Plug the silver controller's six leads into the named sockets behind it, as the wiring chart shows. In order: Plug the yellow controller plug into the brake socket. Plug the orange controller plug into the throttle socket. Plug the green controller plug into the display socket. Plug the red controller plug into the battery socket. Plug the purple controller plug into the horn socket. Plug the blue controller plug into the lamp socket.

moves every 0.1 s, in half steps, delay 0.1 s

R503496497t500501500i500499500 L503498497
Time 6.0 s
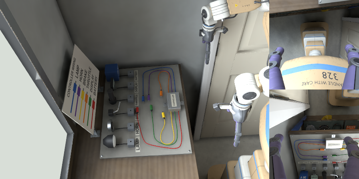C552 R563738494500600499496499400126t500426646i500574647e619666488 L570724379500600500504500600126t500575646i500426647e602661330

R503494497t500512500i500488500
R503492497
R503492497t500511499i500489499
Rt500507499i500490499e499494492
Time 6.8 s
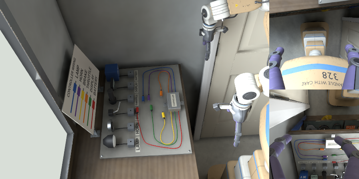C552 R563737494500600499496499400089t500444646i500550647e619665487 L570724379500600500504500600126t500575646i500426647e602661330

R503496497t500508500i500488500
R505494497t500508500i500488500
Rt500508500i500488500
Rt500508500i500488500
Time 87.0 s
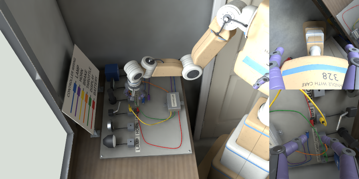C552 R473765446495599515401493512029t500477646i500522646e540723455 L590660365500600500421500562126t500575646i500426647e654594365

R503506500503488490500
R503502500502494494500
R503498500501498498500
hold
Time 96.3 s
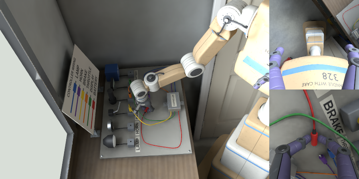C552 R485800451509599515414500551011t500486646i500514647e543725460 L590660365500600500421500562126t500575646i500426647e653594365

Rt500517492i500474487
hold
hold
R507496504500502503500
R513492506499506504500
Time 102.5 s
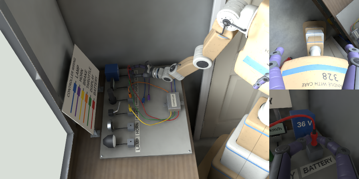C552 R464790515408517536537503593007t500488645i500512646e558728475 L590660365500600500421500562126t500575646i500426647e653594365

R502504501
R504508501
R503508500
R503510500
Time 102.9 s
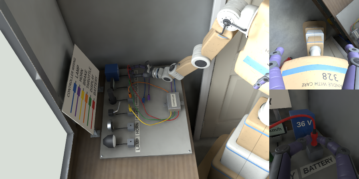C552 R464791516408517536537505593007t500488645i500512646e555727475 L590660365500600500421500562126t500575646i500426647e653594365

R504512501
R504512501
R506514499
R504508501
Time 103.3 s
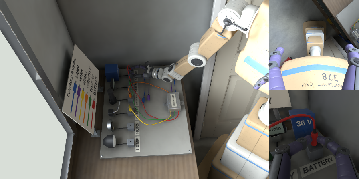C552 R464792516408517536537505593007t500488645i500512646e551726476 L590660365500600500421500562126t500575646i500426647e653594366

hold
hold
R503500500
R503492500
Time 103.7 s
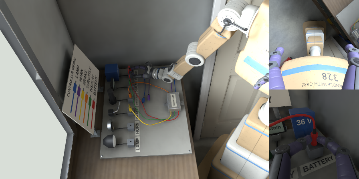C552 R464792516408517536537505593007t500488645i500512646e549725477 L590660365500600500421500562126t500575646i500426647e653594366

R504490501
hold
hold
R503492500
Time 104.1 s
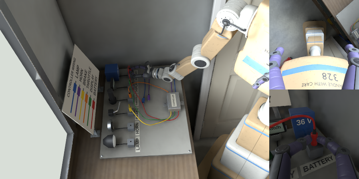C552 R464792516408518536537505593007t500488645i500512646e556728475 L589660365500600500421500562126t500575646i500426647e653594366

R503494500500500503500t500519491i500471484
Rt500506497i500489496
R502496501t500499500i500501500
Rt500497500i500503500
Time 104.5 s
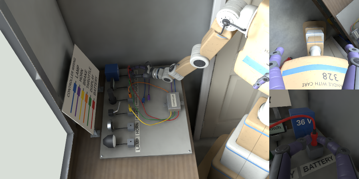C552 R464792516408517536537505593008t500488645i500512646e555727475 L590660365500600500421500562126t500575646i500426647e653594365

R503496500t500496500i500505500
R506496499498502499500t500492500i500508500
R511492496496504499500t500491501
R519486492488506495500t500495501e561522470
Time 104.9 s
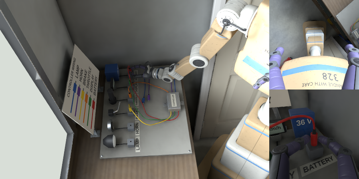C552 R464792516408518536538505593018t500483645i500517646e554727475 L590660365500600500421500562126t500575646i500426647e653594365

R527480489482510493500e574522457
R537472486475516490500
R541468485469520487500
R544464484466520485500
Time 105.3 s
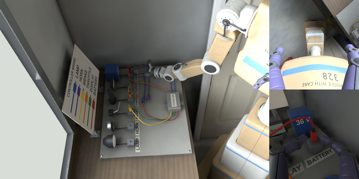C552 R469789514413528540545515588028t500477646i500522646e570732467 L590660365500600500421500562126t500575646i500426647e653594365

R544462484466520485500
R545462483464520484500
R544466481466520482500
R542466477464520481500
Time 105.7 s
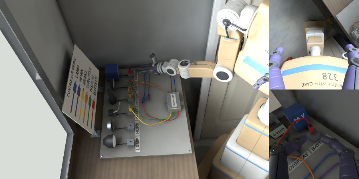C552 R479782510424549543560529574028t500477646i500522646e581732456 L590660365500600500421500562126t500575646i500426647e653594366

R540468476464520478500
R535472470464520478500
R530476463463520475500
R521482455462520474500
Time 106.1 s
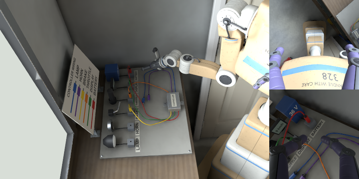C552 R487777504439570537575536555028t500478646i500522646e581731448 L590660365500600500421500562126t500575646i500426647e653594366

R511490449462520474500
R502498447463520472500
R498502446462520471500
R495508449461520468500
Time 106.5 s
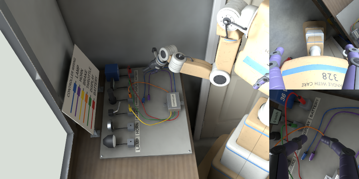C552 R491775493459588522588533533028t500478646i500522646e572732454 L590660365500600500421500562126t500575646i500426647e653594366

R494510454463520467500e432482576
R493510461464520465500
R492508465465520466500
R492506472470518473500
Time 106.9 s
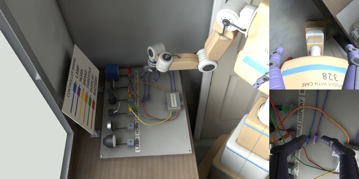C552 R490778482482598501598518512028t500478646i500522646e559729471 L590660365500600500421500562126t500575646i500426647e653594365

R495506481477514478500
R497504487483510486500
R501502493489506491500
hold
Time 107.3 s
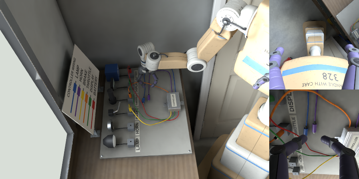C552 R489780476498599484600502499028t500478646i500522646e548726469 L589660365500600500421500562126t500575646i500426647e653594365

hold
hold
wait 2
R503498503
hold
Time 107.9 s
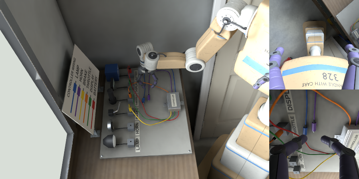C552 R489781476500598483600500498028t500478646i500522646e547726469 L590660365500600500421500562126t500575646i500426647e653594365

hold
hold
R503514497
R502532494
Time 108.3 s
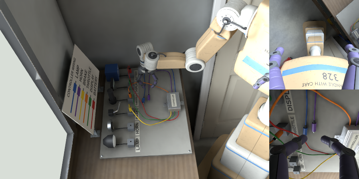C552 R489781476500598483600500498028t500478646i500522646e547726469 L590660365500600500421500562126t500575646i500426647e653594365

R504540493
R504536493
R504534493
R504528495
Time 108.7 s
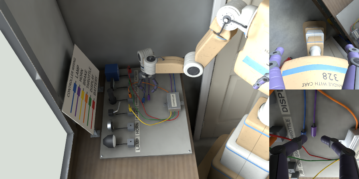C552 R489790475500598482600500498028t500478646i500522646e545725461 L590660365500600500421500562126t500575646i500426647e653594365

R505524497
R505522497
R504518498
R504514498
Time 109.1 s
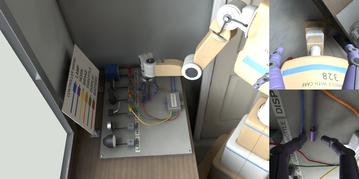C552 R489796474500598482600500498028t500478646i500522646e543724456 L590660365500600500421500562126t500575646i500426647e653594365

R504512498
R506510499
R507510498
R506508499
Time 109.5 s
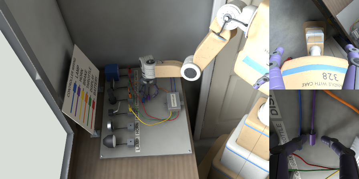C552 R489800473500598482600500498028t500478646i500522646e542724455 L590660365500600500421500562126t500575646i500426647e653594365

hold
hold
hold
Rt500505500i500496500
R504496501
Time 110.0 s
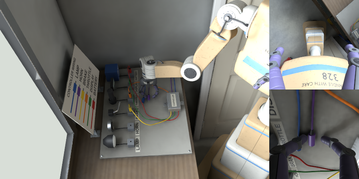C552 R490800473499598482600500498028t500478646i500522646e542724454 L590660365500600500421500562126t500575646i500426647e653594365

Rt500505500
R503498500t500505500i500496500
R503500500t500505500i500496500
R506502499t500505500
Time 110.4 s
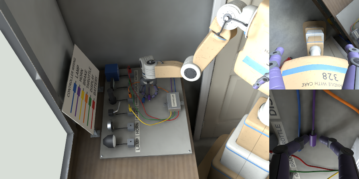C552 R489800473499598483600500498019t500483646i500518646e542724454 L589660365500600500421500562126t500575646i500426647e653594365

Rt500505500i500496501
Rt500506500i500496501
Rt500501499i500495500
Rt500507497i500491496
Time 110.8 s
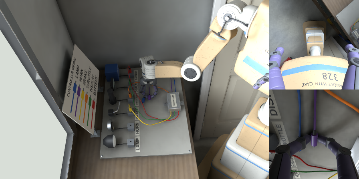C552 R489800473499598483600501498012t500486647i500514647e542724454 L590660365500600500421500562126t500575646i500426647e653594365

Rt500514493i500482491
Rt500520491i500475487
Rt500519491
Re506504505
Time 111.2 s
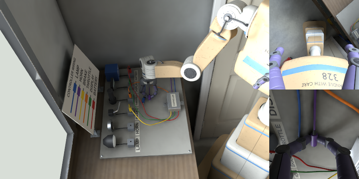C552 R489801473499598483600501498009t500487645i500512646e542724454 L590660365500600500421500562126t500575646i500426647e653594366

Re515508507
Re518510507
R506500499e516508506
R507496495500498500500e516506503
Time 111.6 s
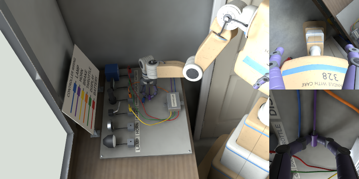C552 R489801473499598483600500498008t500488645i500512646e545725455 L590660365500600500421500562126t500575646i500426647e653594365

R508488491502496501500
R510478485505490509500t500516493i500477489
R511468480510482516500t500511496i500485494
R513458469515472523500t500508497i500489495
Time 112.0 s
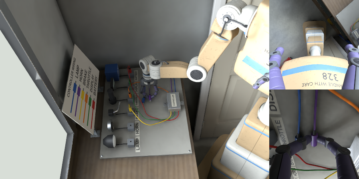C552 R490799472497599485600503502008t500488645i500512646e550727454 L589660365500600500421500562126t500575646i500426647e653594365

R510450462519466531500t500510496i500486494
R508446455521464535500t500513495i500483492
R505446453522464533500t500514493i500480490
R502448450523466535500t500516493i500477489
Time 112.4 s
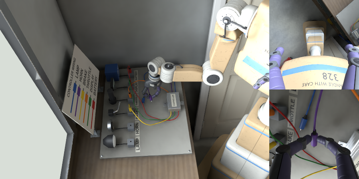C552 R491789464479598495594521526009t500488646i500513646e567731452 L590660365500600500421500562126t500575646i500426647e653594365

R498448449522466536500t500517492i500475487
R496446448522466536500e551502542
R495450449522468536500e532500552
R494458457519474531500e515498538
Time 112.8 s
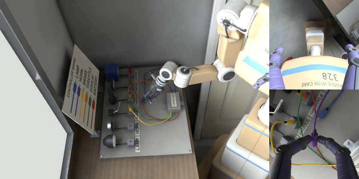C552 R490778453455589503576537553008t500488646i500513646e580732459 L590660365500600500421500562126t500575646i500426647e653594366

R494466464515480525500e506498521
R496474473513486519500t500513494i500480490
R498482483508490512500t500507497i500488495
Ri500489495
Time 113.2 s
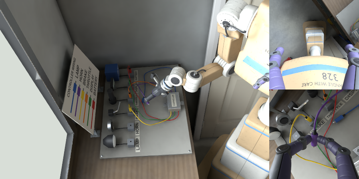C552 R488771446439579506560542569008t500488646i500513646e582732464 L590660365500600500421500562126t500575646i500426647e653594366

hold
R504496501
hold
hold
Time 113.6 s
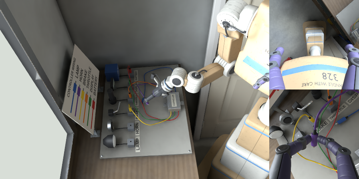C552 R488770445437577505557542570009t500487646i500513646e583732464 L590660365500600500421500562126t500575646i500426647e653594366

hold
R499490492503496505500
R497484485508492512500
R493478476513486519500
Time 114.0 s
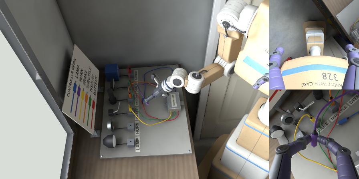C552 R487769444434575505555542572009t500487646i500513646e583732464 L590660365500600500421500562126t500575646i500426647e653594366

R488474470518482522500
R479470459521478528500
R471472453525476533500
R462486451528476536500t500508497i500487495
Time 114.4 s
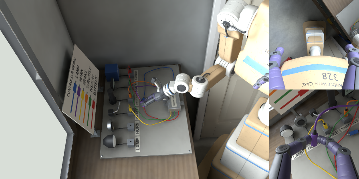C552 R483764436421562505536540584009t500487646i500513646e583732464 L590660365500600500421500562126t500575646i500426647e653594366

R457504455530474535500t500510496i500484494e467502512
R461526465530474535500t500512495i500482492
R465546476532476534500t500514494i500480491
R473556486530476533500t500516493i500477489
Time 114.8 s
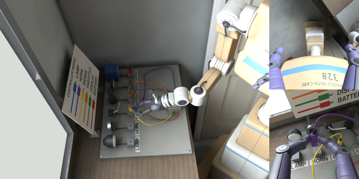C552 R473767427408539501511525596009t500488646i500513646e578732465 L590660365500600500421500562126t500575646i500426647e653594366

R479560491528478528500t500517492i500475487
R484554497523482522500
R490546500519486515500
R493536502512492510500t500518491
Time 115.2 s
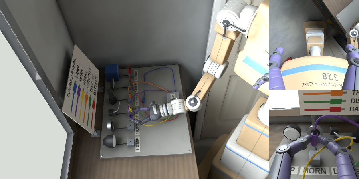C552 R468779425402520492493505600008t500488646i500513646e570732462 L590660365500600500421500562126t500575646i500426647e653594366

R496526502506496505500t500513494i500482492
R499518502504498501500t500508497i500489496
R500508500
R501502498
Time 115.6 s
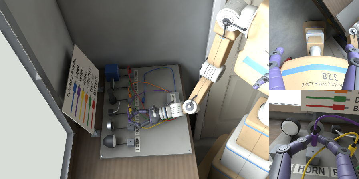C552 R467784425402517490490500600009t500488646i500513646e566732456 L590660365500600500421500562126t500575646i500426647e653594366

hold
hold
hold
R502504501500500503500
R504512501
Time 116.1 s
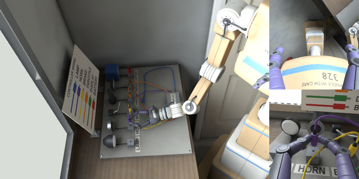C552 R467785425402518490490500600009t500488646i500513646e565732455 L590660365500600500421500562126t500575646i500426647e653594366

R504512498500500503500
R504510498
R503506500
hold
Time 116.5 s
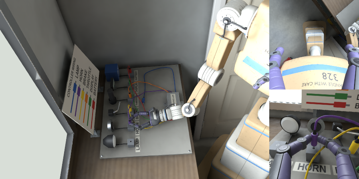C552 R467788425402516490490500600009t500488646i500513646e563731450 L590660365500600500421500562126t500575646i500426647e653594366

R503500503
R503502503
R503502500
R503502500
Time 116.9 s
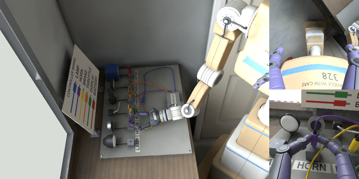C552 R467789425402515490490500600009t500488646i500513646e561730448 L590660365500600500421500562126t500575646i500426647e653594366

Rt500511496i500485494
Rt500512494i500483492
Rt500514494i500480491
Rt500516492i500477489
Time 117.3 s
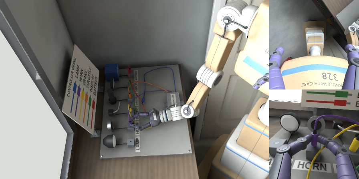C552 R467790425402515490490500600009t500488646i500513646e561730447 L590660365500600500421500562126t500575646i500426647e653594366

Rt500520490i500471485
Rt500525486i500464478
Rt500526485i500463477
R502502501
R500504503e479490478
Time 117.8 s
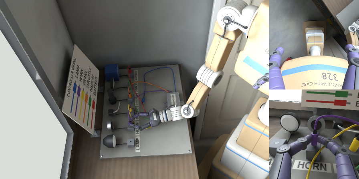C552 R467790425402515490490500600007t500489645i500512646e561730447 L590660365500600500421500562126t500575646i500426647e653594366

R502506501e478490477
R502508501501500498500e484492482
R503510503e486492486
R503510503e486492486
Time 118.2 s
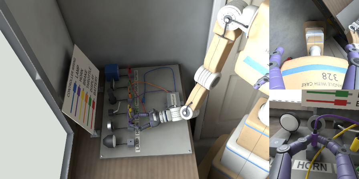C552 R467790424402515490490499599007t500489645i500512646e557728443 L590660365500600500421500562126t500575646i500426647e653594366

R503512503e485494490
R502514504
R502510504
R502512504
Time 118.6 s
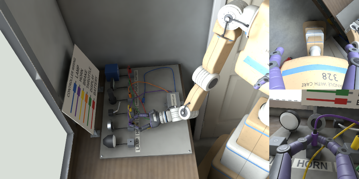C552 R467792424402514490490499599007t500489645i500513646e554727441 L590660365500600500421500562126t500575646i500426647e653594366

hold
hold
R499502507501500496500e514508511
R501494506e528514520
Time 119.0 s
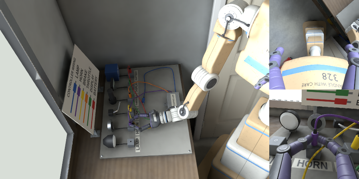C552 R467792424401514490490499600007t500489645i500513646e553726441 L590660365500600500421500562126t500575646i500426647e653594366

R502494504e521510515
hold
R503494503
hold
